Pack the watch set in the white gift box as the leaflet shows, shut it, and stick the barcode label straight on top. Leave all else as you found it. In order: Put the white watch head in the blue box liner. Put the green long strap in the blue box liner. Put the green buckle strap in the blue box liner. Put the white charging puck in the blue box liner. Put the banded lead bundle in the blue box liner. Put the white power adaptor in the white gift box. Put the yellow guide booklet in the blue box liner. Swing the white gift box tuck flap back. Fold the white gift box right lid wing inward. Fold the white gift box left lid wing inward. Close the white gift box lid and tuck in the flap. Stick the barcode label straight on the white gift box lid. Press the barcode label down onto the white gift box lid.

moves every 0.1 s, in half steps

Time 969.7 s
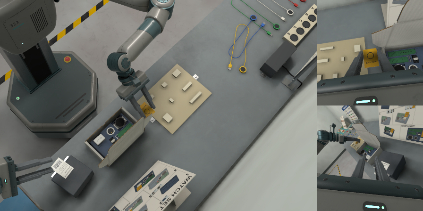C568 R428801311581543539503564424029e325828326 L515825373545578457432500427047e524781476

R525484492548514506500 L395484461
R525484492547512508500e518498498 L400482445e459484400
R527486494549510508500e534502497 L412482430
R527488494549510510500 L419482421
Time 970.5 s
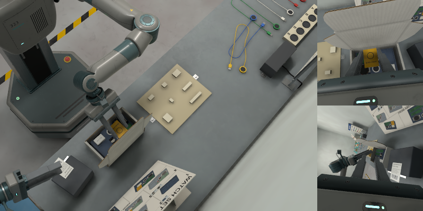C568 R437797308582526551487595473029e334828325 L486820348545579459432500427047e508777445

R528488498549500514500 L433492414
R530490499549500514500 L441508421
R530488499549500514500 L457532440
R530488497549498514500 L475550462
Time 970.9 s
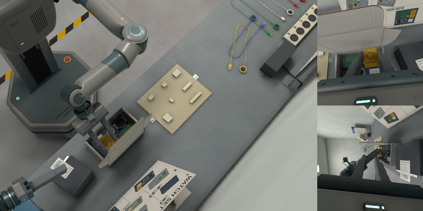C568 R442796307580519557479598496029e340827324 L478821336545579459432500427047e498777432

R530488497549498514500 L492560481
R530488497547498514500 L501562492
R526490498545500514500 L502558498
R524490496539500513500e536500503 L502548500
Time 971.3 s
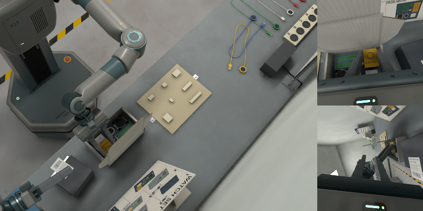C568 R447794306578509562471593522029e346826324 L477831333545579458432500427047e496783430

R518490498531500509500 L500536502
R512492499522500506500 L500524502
R508494503 L500514504
R504496502506500503500 L500508504
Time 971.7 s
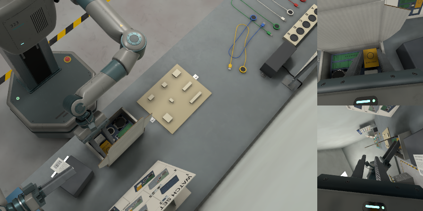C568 R449793306578504563467588535029e349827324 L477836333545579458432500427047e496786431

R502496502
L500500502
hold
hold
R500498504500500500500
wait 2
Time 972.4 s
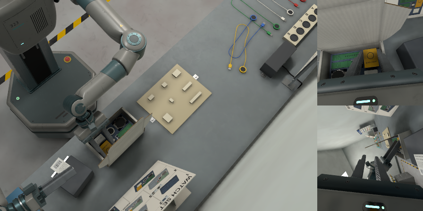C568 R449793306578503563466587537029e349826324 L477837333545579458432500427047e496786431

hold
R500496504
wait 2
L500500504
L498504504
R500498504 L498508504
L500510502
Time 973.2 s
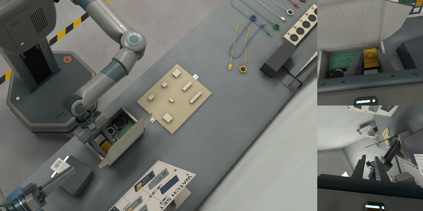C568 R449793306577503563466587537029e349826324 L477838333545579458432500427047e496787431

L500508502
L500506502
L500504502
hold
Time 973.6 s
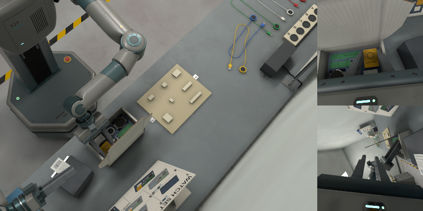C568 R449793306578503563466587537029e349826324 L477839333545579458432500427047e496788431

hold
L500500502500500500510
L500500502500500500503
R503496506504500502500 L500492504
R511496509511498509500 L500480504
R521496514519498518500 L499458506
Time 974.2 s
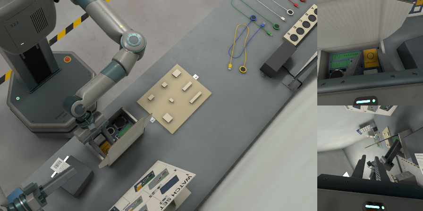C568 R450793306577503563465586538029e350826324 L477839333545579458432500427050e496787431

R529494517528496525500 L497432508e500458498
R532494519532496529500 L500416518e506448503
R534492521536496529500e522484498 L505410531e513444513
R536496521535496531500e534488497 L520422550502500502500
